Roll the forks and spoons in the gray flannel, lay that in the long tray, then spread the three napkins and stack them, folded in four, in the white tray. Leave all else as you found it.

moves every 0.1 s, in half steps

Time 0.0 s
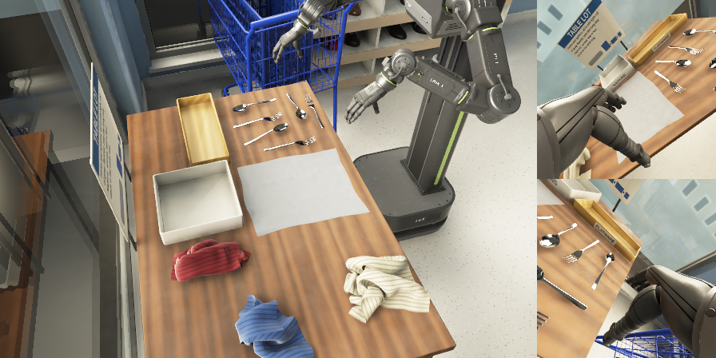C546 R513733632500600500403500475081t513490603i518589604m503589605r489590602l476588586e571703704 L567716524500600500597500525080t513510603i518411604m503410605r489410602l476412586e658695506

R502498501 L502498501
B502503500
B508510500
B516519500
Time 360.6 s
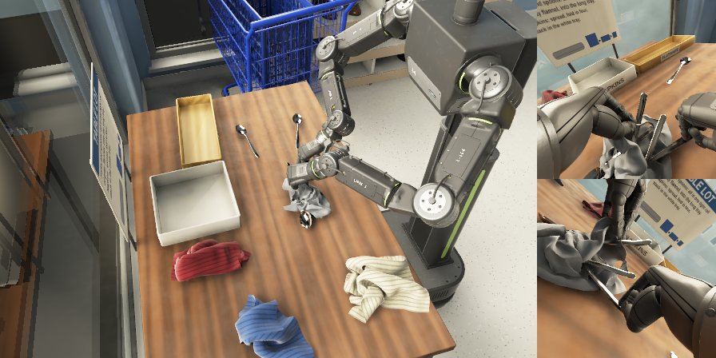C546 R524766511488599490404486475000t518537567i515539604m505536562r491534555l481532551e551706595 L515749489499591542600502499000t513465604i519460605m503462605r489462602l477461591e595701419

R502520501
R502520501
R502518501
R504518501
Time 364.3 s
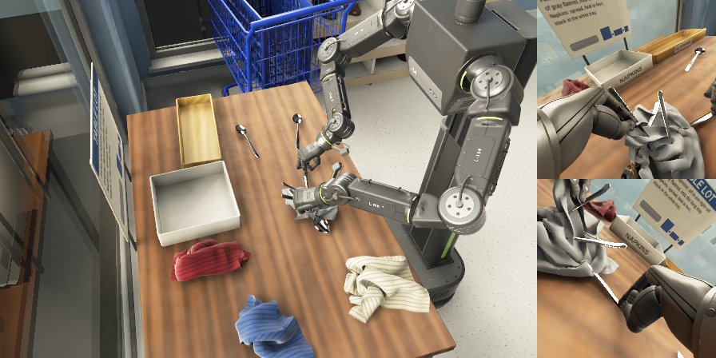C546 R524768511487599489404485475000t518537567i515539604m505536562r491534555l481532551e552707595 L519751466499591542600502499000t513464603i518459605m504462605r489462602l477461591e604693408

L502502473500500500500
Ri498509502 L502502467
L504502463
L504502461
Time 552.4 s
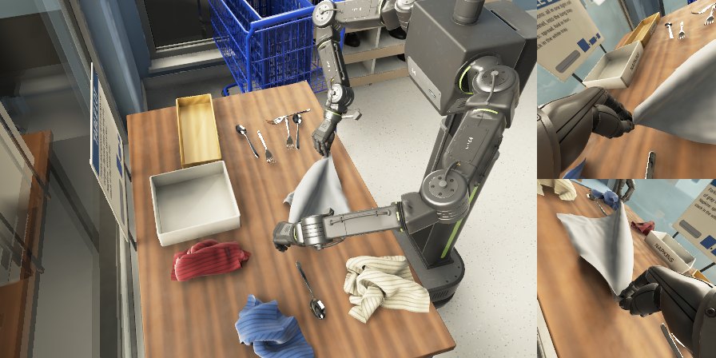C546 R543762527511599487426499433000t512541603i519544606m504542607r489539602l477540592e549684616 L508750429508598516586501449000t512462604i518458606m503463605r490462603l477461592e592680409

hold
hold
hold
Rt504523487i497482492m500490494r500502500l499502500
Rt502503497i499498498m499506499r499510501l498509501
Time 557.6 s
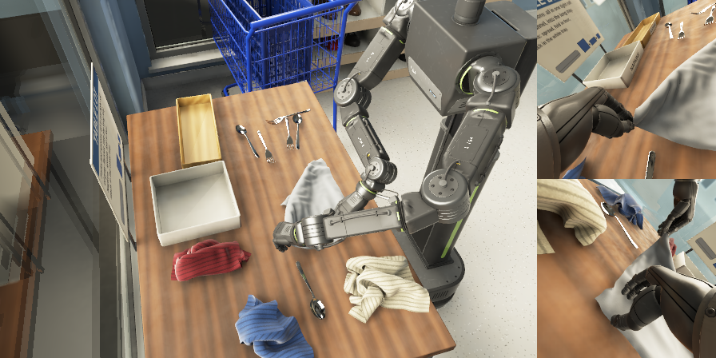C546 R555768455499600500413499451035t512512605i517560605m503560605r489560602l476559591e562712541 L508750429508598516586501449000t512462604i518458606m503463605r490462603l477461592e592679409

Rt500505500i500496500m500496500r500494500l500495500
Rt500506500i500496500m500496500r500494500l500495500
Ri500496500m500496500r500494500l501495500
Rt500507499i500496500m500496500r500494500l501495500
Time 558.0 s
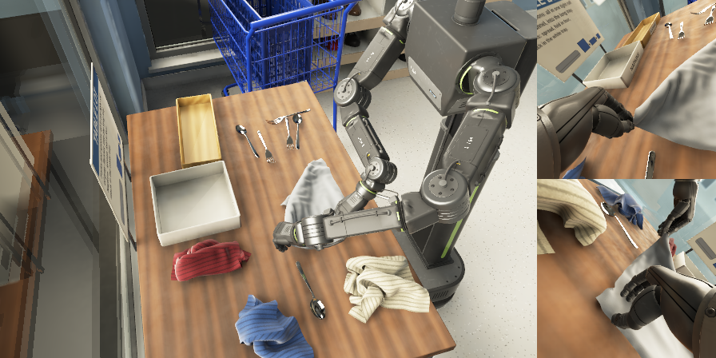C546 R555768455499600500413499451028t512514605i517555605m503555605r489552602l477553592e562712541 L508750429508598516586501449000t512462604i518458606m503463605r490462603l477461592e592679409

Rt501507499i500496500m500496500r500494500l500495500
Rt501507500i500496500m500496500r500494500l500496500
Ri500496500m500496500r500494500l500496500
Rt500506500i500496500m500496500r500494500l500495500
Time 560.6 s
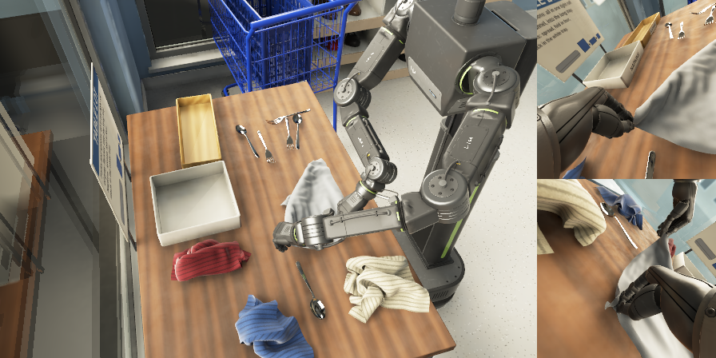C546 R554768455499600499413499451000t512531605i518541605m503540605r489538602l476540592e562712542 L508750429508598516586501449000t512462604i518458606m503463605r490462603l477461592e592679409

R496476507m502490495 L504494506
R495464509i497482491 L506492506
R492458510t507531483m502489494 L506490506
R489450515497496501500i497483491 L506486508501496503500
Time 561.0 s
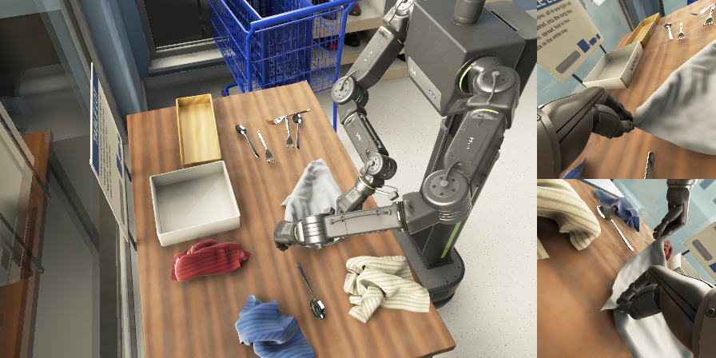C546 R553763456499600499413499451000t510534604i518539604m502541606r489538602l476540592e560711543 L508749429508598515586501449000t512462604i518458606m503463605r490462603l477461592e593679408

R482446522496494501500t507531483 L507478511501494503500
R472440533494488500500m501488494 L509468511503490505500
R465434541491486501500e448474561 L510456514503486505500
R460428550487482500500 L510448514504482508500
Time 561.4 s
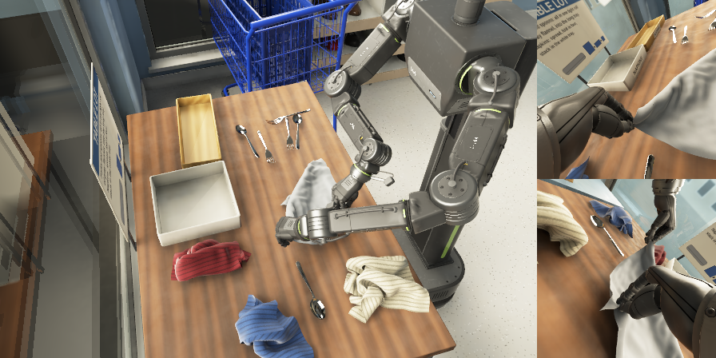C546 R549754460499600496416497446000t510535604i518538604m504542607r489538602l476540592e554708550 L509744430505598517589504454000t512462604i518458606m503463605r490462603l477461592e596676405

R457426555485480499500 L510442516503480509500
R453424558485478499500 L510440516503478509500
R453424558485476499500 L511440518503478509500e523456480
R452424558485476501500 L511440518503478509500
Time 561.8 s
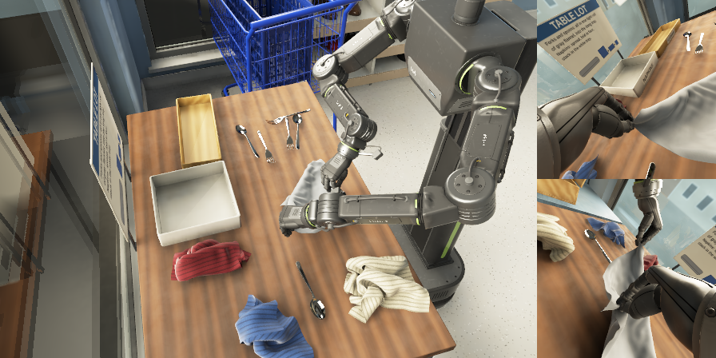C546 R542741469499599488423492437000t510535604i518538604m504542607r489538602l476540592e545703565 L510735433497598518593509465000t512462604i518458606m503463605r490462603l477461592e601670401

R452424558485478501500 L511438516505480510500
R452424558487478502500 L511438516505480510500
R452422556487480502500e472444585 L511436518505480510500
R453420554487480502500 L511432518503480509500
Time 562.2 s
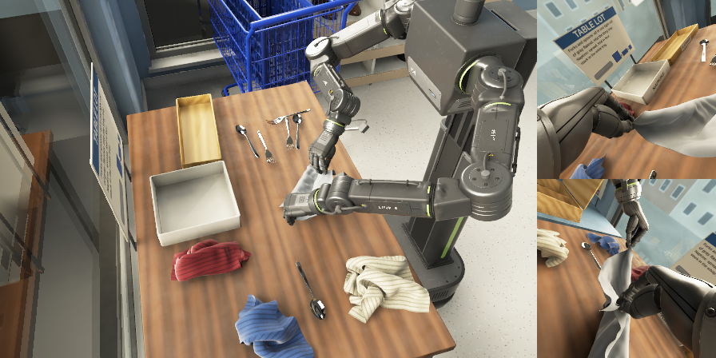C546 R534729478500598480432485428000t510534604i518538604m504542607r489538602l476540592e540695579 L512725435489597520596515477000t512462604i518458606m503463605r490462603l477461592e606663399

R451416553485482501500t507531483 L511426518503480509500
R448410548485486501500 L510420520505480510500
R446408548487488502500 L508414520504482512500
R447406546486490504500m500486492 L508412521504484514500
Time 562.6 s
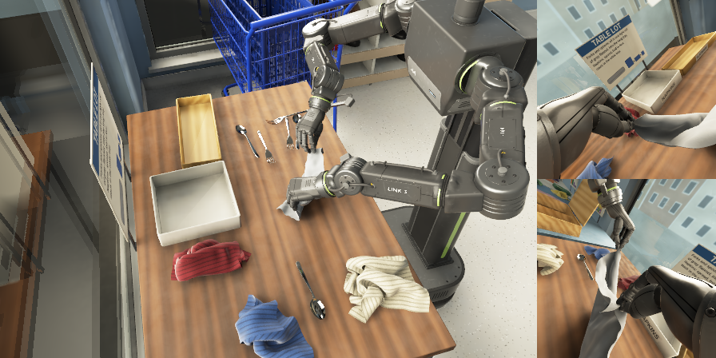C546 R525714486501596472439478424000t510535604i518538604m504542607r489538602l476540592e538686592 L513712438481596520597521488000t512462604i518458606m503463605r490462603l477461592e611660397

R448406544486490504500 L508410520504484514500
R448406544486490504500 L508410520506484515500
R446406543486490504500e502466532 L508410520506484515500e514480496
R446406543486490504500e503444543 L508410520506484515500
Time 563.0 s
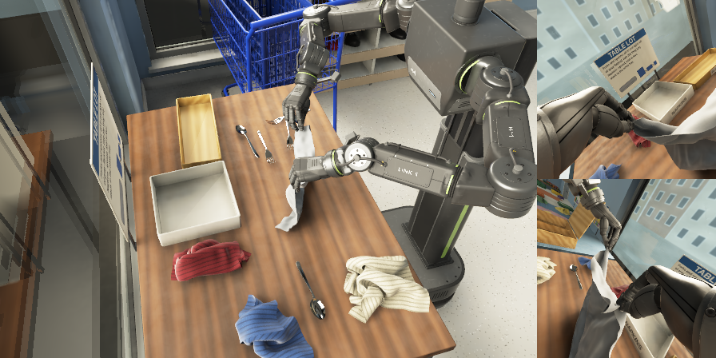C546 R516699493501593465444471422000t510535604i518538604m504542607r489538602l476540592e538677601 L513697441471594521595530498000t512462604i518458606m503463605r490462603l477461592e615657396

R446406543486490504500 L508412520504484512500
R445404545486490504500 L508410521504484512500
R448406544486490504500 L508412521504484512500
R451412541486490504500 L508416520504484514500
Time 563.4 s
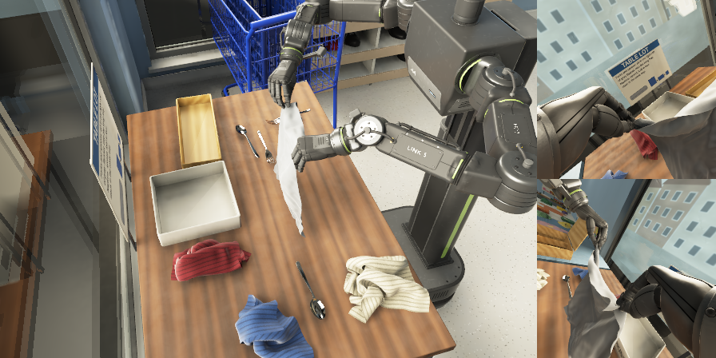C546 R507683500501591458449464422000t510535604i518538604m504543607r489538602l476540592e539669607 L514682444463591520593536508000t512462604i518458606m503463605r490462603l477461592e616654396

R457424534488492504500 L508428515503486511500
R468442525491494503500 L506444513503490509500
R479460518495496503500 L506462508503494505500
R490478511 L504478506
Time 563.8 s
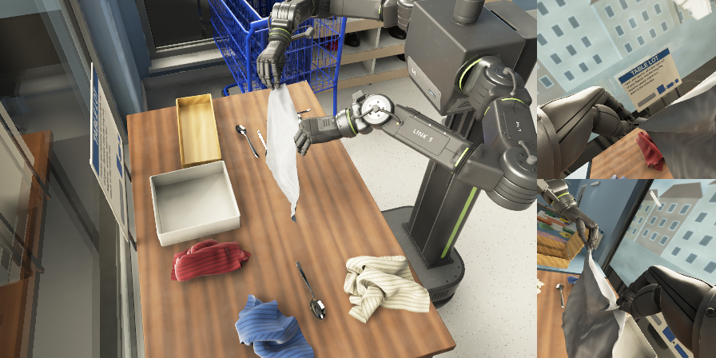C546 R500672505502588452453459422000t509535604i518538604m504543608r489538602l476540592e539666609 L515672446457588519590541515000t512462604i518458606m503463605r490462603l477461592e616652396

R496488505497498501500 L503490503499498502500
hold
L502498501
hold
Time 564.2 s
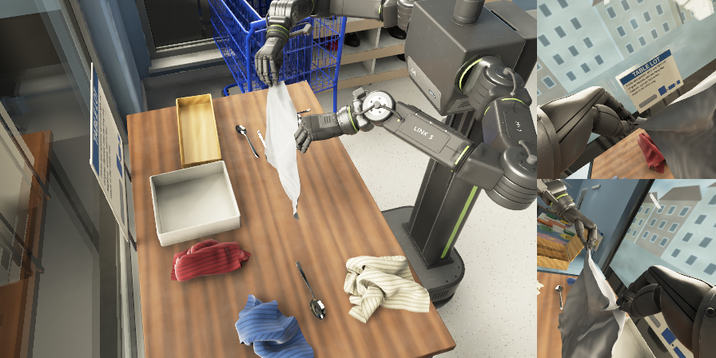C546 R500671505502587452454458422000t509535604i518538604m504543608r489538602l476540592e539666609 L515671446456588518590542515000t512462604i518458606m503463605r490462603l477461592e615652396

hold
hold
hold
hold
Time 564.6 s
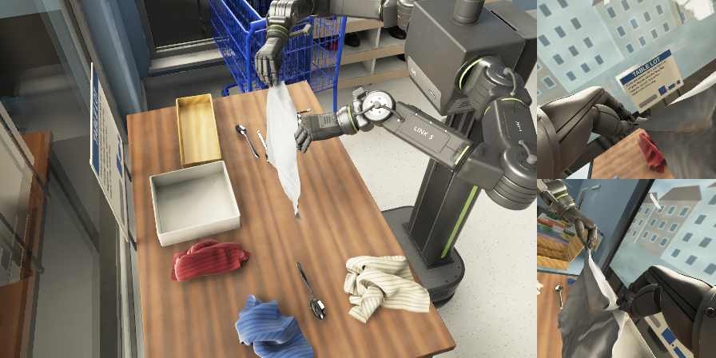C546 R500671505502587452454458422000t509535604i518538604m504543608r489538602l476540592e539666609 L515671446456588518590542515000t512462604i518458606m503463605r490462603l477461592e615652396

hold
hold
hold
hold
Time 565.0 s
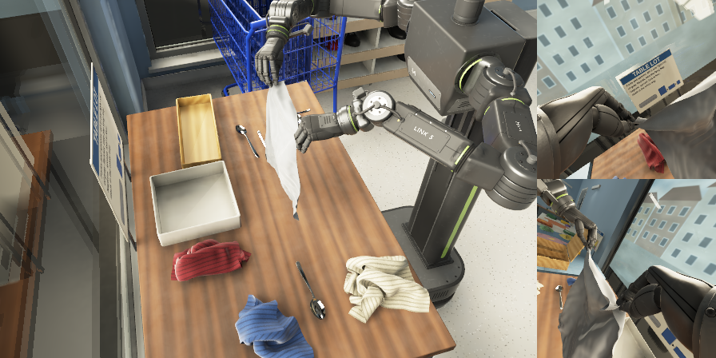C546 R500671505502587452454458422000t509535604i518538604m504543608r489538602l476540592e539666609 L515671446456588518590542515000t512462604i518458606m503463605r490462603l477461592e615652396

hold
hold
hold
R497500501 L496500501
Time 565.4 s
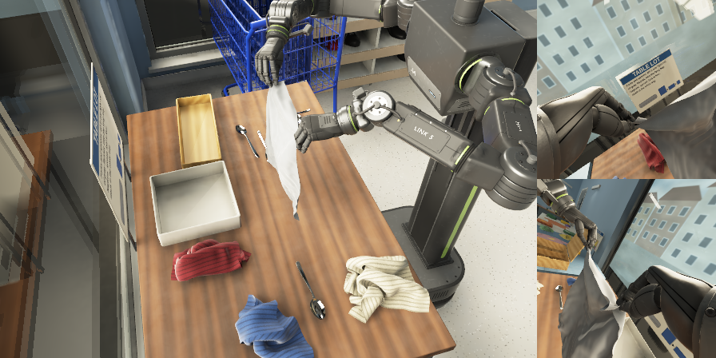C546 R500671505502587452454458422000t509535604i518538604m504543608r489538602l476540592e539666609 L515671446456588518590542515000t512462604i518458606m503463605r490462603l477461592e615652396

R490502499 L488502498
R476506496 L477506494499500502500
R462510494497500501500 L465510491
R451514490 L452514486501500504500
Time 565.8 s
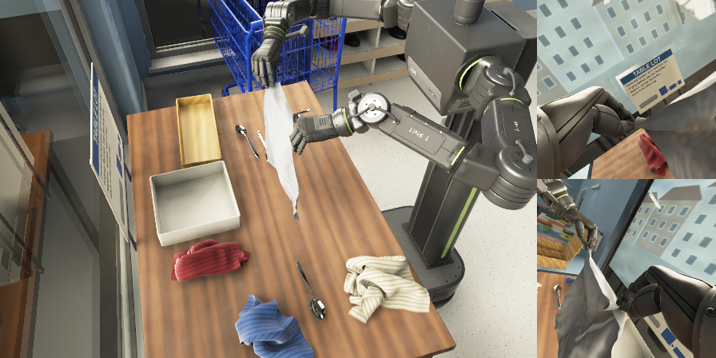C546 R496672504502587451454458422000t509535604i518538604m504543608r489538602l476540592e538667607 L511672445455588518589542515000t512462604i518458606m503463605r490462603l477461592e613652396

R442516489497502503500 L444516484501500504500
R437516488497502503500 L439516482500500506500
R437518488497502503500 L439516482e458504513
R441520489497500503500 L442520483e457504515
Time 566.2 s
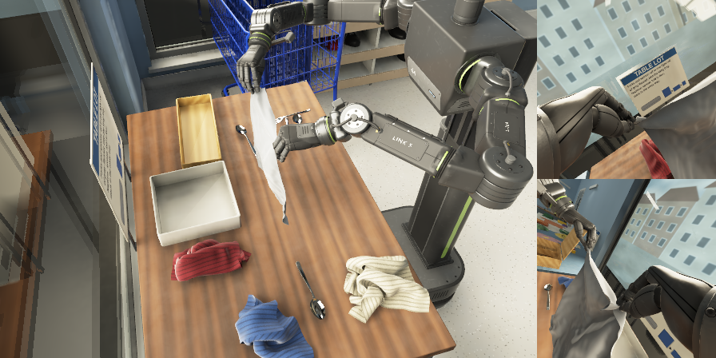C546 R486675502501587450454456423000t509535604i518538604m504543608r489538602l476540592e536669601 L501675442454587519588544515000t512462604i518458606m503463605r490462603l477461592e607653398

R450524492 L450522486499498504500e461504515
R466534495499498502500 L467532491497498501500
R484540499504498501500 L484540497499496497500
R503552503507498498500 L504550501500496494500
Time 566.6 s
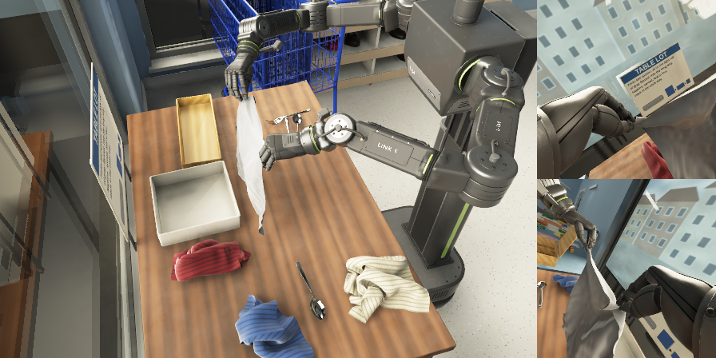C546 R478680501501586450455455422000t509535604i518538604m504543608r489538602l476540592e535672596 L494680440453587518588544515000t512462604i518458606m503463605r490462603l477461592e602655400

R519560506509496497500e505516504 L519560506501496492500
R531566508509496497500e508516513 L530564510501496490500
R539566511511494497500 L538568512499494489500
R544568512511494497500 L546568513499494489500
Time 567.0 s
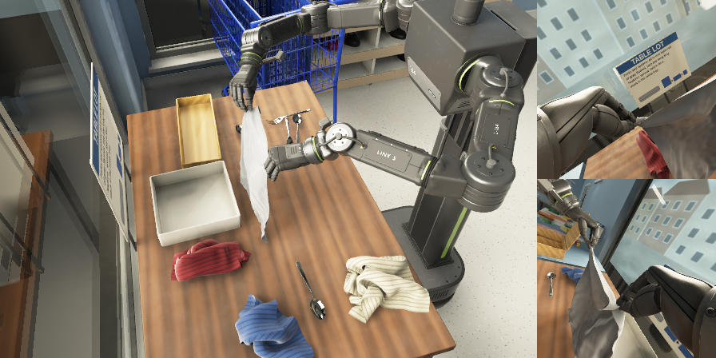C546 R482691502503589454456460419000t509535604i518538604m504543608r489538602l476540592e536675598 L498691441458589517590540518000t512462604i518458606m503463605r490462603l477461592e603658399

R553568513511494499500 L552568515499494489500
R558568515511492499500 L560568516499494489500
R566566517510492501500 L565568519499496489500
R570566519511492499500 L570568519497496489500
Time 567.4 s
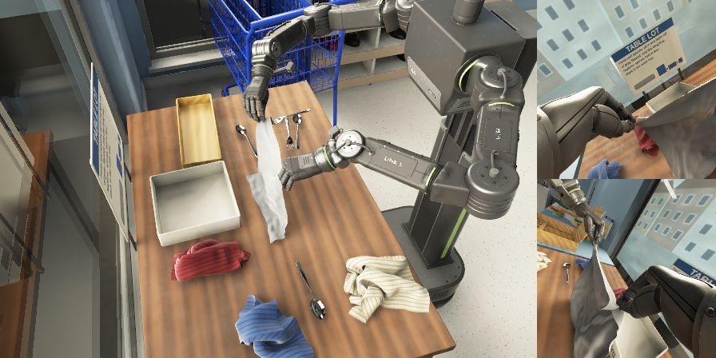C546 R490701504505591459459465416000t509535604i518538604m504543608r489538602l476540592e539678603 L506701443462591515591535521000t512462604i518458606m503463605r490462603l477461592e607663398

R570568519510492501500 L571568521497496489500
R570568519511492499500 L572568519497494489500e520518496
R570570519511490499500 L572568519499494489500e520516496
R570568519511490499500 L572568519499494489500
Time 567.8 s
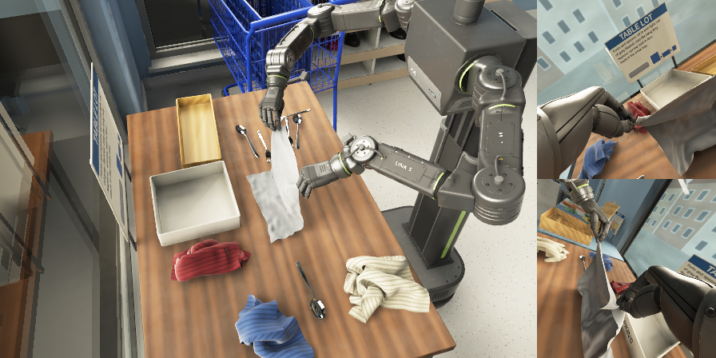C546 R502714507507594466464471412000t509535604i518538604m504543608r489538602l476540592e543682608 L519714446467594513593529523000t512462604i518458606m504464605r490462603l477461592e611666397

R570568519510490501500 L572570519499494489500
R570568519510492501500e518512521 L571568521499496489500
R570568519510492501500 L571568521497496489500
R570568519511492499500 L572568519497496489500
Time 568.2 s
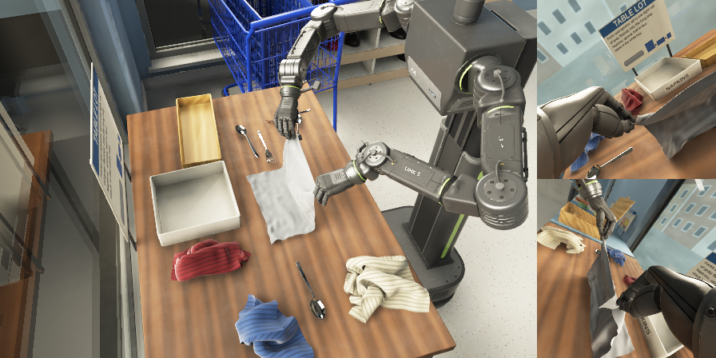C546 R514726510507596472468475408000t509536604i518538604m504543608r489538602l476540592e546684612 L531725450473596511594524526000t512462604i518458606m504464605r490462603l477461592e615670397

R570568517511490499500 L572570519497494489500
R570568517510492501500 L572568519499494489500
R570568517510492501500 L572568519499494489500
R570568519510492501500 L572568519499494489500
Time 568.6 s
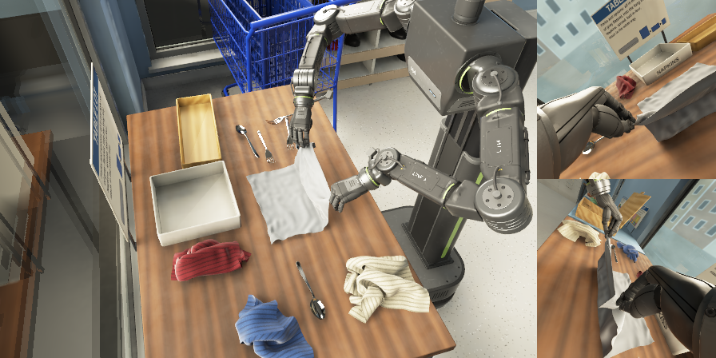C546 R525737513508597478472481406000t509536604i518538604m504543608r489538602l476540592e550688615 L543737453478597510594518529000t512462604i518458606m504464605r490462603l477461592e618675397

R570568519511490499500 L572568519499496489500e506528506
R570568519510490501500 L572570519497496489500e502528507
R570568519510492501500 L572570519497496489500
R568566518510492501500 L570566519497494491500
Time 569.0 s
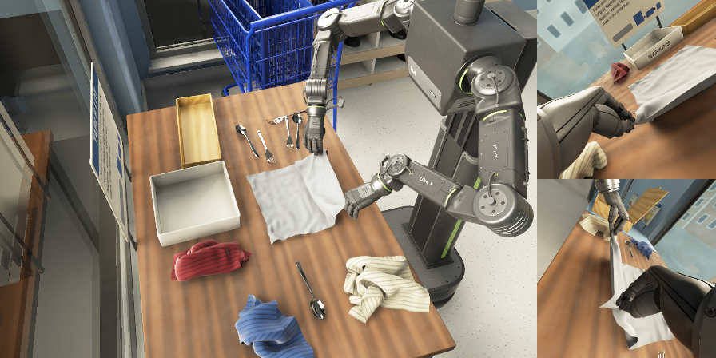C546 R537749516509598484477486404000t509536604i518538604m504543608r489538602l476540592e554692616 L554749455484598508594513531000t512462604i518457606m504464605r490462603l477461592e619680398

R566564517510492501500 L567564520499494491500
R558558515510492501500 L560558517499496491500
R551552512510492501500 L554552514499498489500
R543544510510492501500 L545542511499498489500
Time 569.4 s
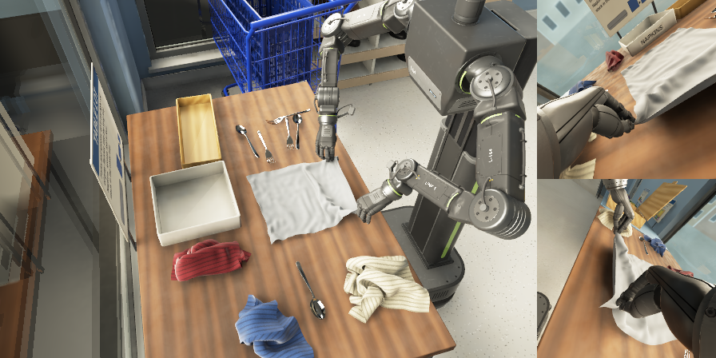C546 R546759518509599490482492402000t509536604i518538604m504543608r489538602l476540592e557697616 L565759458489599507594508533000t512462604i518457606m504464605r490462603l477461592e620686400

R537536510509492503500 L539536509499498489500
R531530508509494503500 L533530509499500491500
R525524506508496502500 L529526507499500491500
R520518504506496502500 L523518506
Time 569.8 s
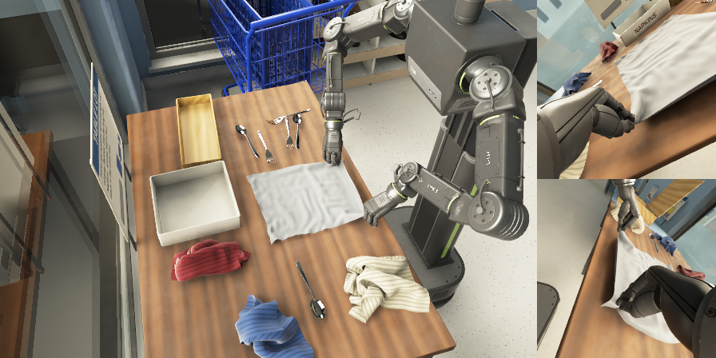C546 R552765520508600495485496401000t509536604i518538604m504543608r489538602l476540592e559700615 L571765460494600506594503534000t512462604i518457606m504464605r490462603l477461592e620689401

R513512504 L516512503499500496500
R507508504504498501500
hold
L502500501
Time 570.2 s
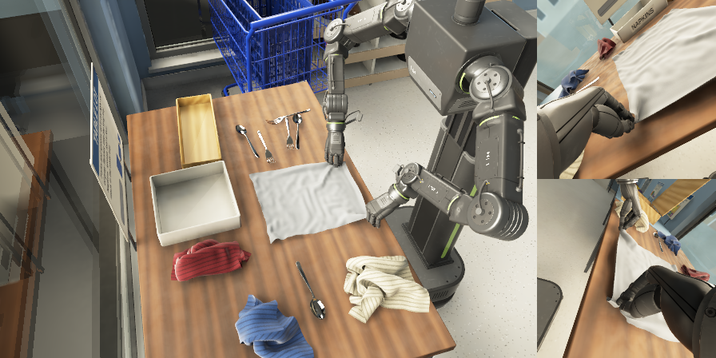C546 R553767520507600498486499401000t509536604i518538604m504543608r489538602l476540592e559701615 L573767460496600506594502534000t512462604i518457606m504464605r490462603l477461592e620689402

R502500501 L502500501
hold
hold
Rt507526486i498487493m500488493r500502501l500502501 Lt504475486i498517492m501504497r499498500l499498500
Rt505509495i499502499m499501496r500508501l498510502 Lt502492495i499503497m500492501r499493500l498492501
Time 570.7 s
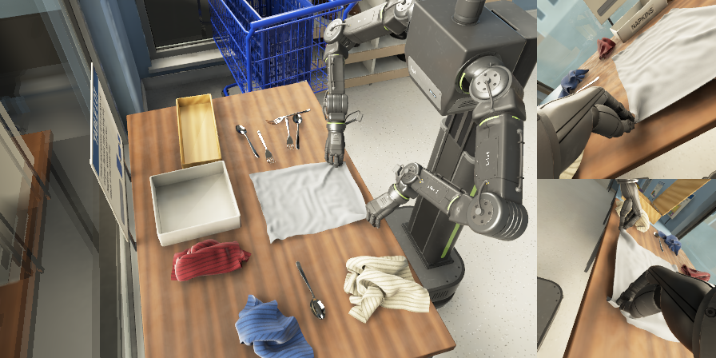C546 R553767520507600498487499401000t509536604i518539604m504544608r489539602l476541592e559701615 L573767460496600506594501534000t512462604i518457606m505463605r489461603l477460592e620690402

Rt504487500i500519501m499514498r499520501l499519501 Lt501513501i501488500m499483501r499482500l499480501
Rt504479501i500523501m499517499r500525501l500520500 Lt500521501i500483500m499480501r500480500l500480500
Rt504475502i500520500m500514499r500517500l502516499 Lt500524502i499483499m500485501
Rt501486501i500512500m500510499r501508499l502508499 Lt500513501i499491500m500490500l501493499
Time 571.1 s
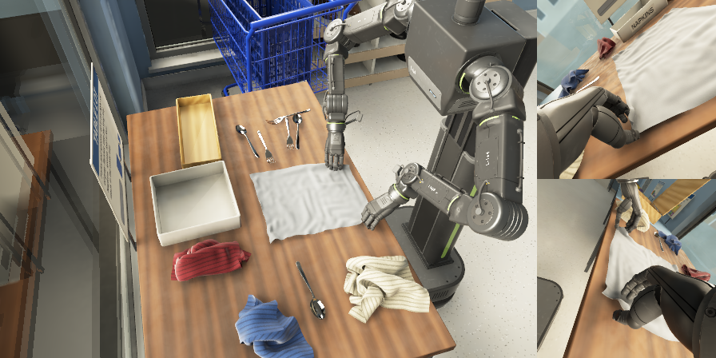C546 R553767520507600498487499401032t513516604i518562605m503561605r489563603l476563593e559701615 L573767460496600506594501534026t513481605i518440605m504444605r489441603l476439592e620689402

Rt500496500i500504500m500504499l501504499 Lt500504500
Rm500502500 Lm499496500
Li500501500
Lt500499500
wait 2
R502496501 L502498501
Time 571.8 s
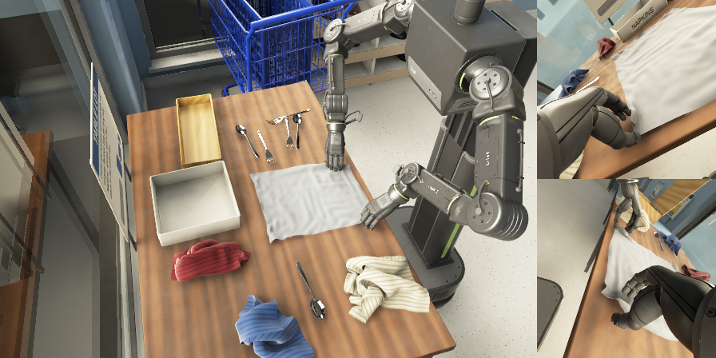C546 R553767520507600498487499401036t513515604i518564605m503564605r490564602l477565592e559701615 L573767460496600506594501534030t513482605i517439605m503439605r489439603l476437592e620689402

R501494503 L503494499
R501486504 L503486497e497488495
R500476506 L504476495
R499468508 L502468492
